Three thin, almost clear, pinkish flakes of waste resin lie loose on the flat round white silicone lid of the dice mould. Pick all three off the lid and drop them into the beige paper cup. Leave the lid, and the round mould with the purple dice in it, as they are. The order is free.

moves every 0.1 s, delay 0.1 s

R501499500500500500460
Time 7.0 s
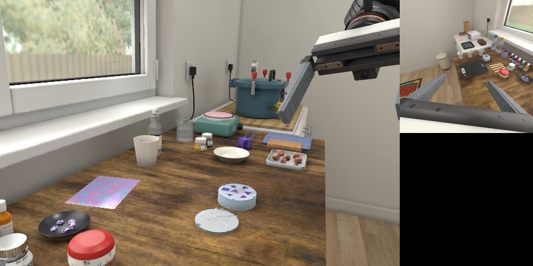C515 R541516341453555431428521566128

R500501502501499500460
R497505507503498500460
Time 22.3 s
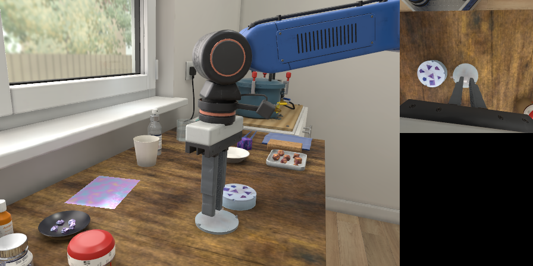C515 R507572380500600500449500414018

R501492500
R499485502
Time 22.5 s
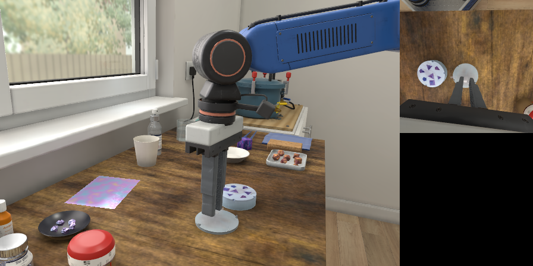C515 R507572380500600500449500414018

R494478512501497503500
R487475523501493505500
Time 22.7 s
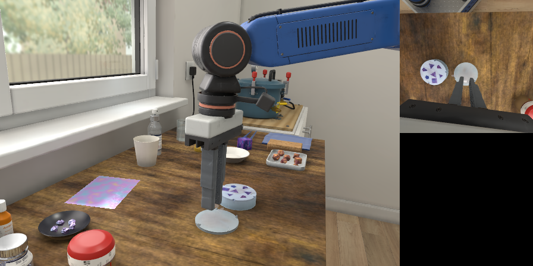C515 R506568381500600500450500414018

R481477534502489507500
R476484541503486509500
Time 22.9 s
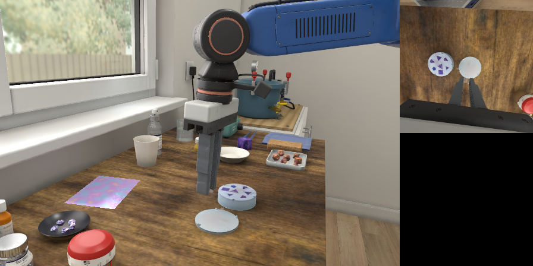C515 R502563387495600501455499410018

R474488545503485511500
R474489545504485511500
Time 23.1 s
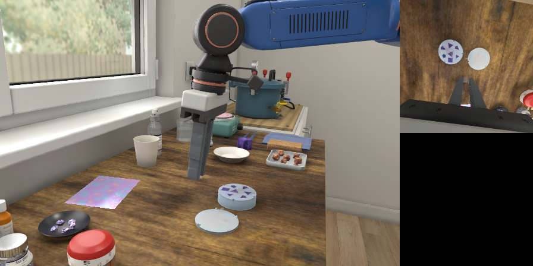C515 R497560396488599502466498406018

R474490545505485511500
R473491544506485510500
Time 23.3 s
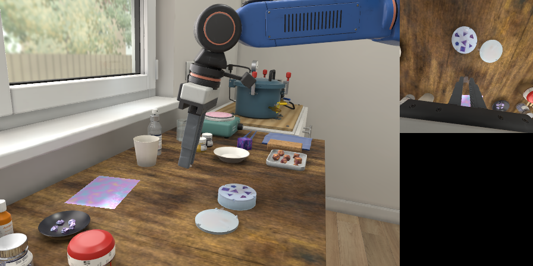C515 R491558406481598503477498403018

R473490545507485510500
R473490545507485511500
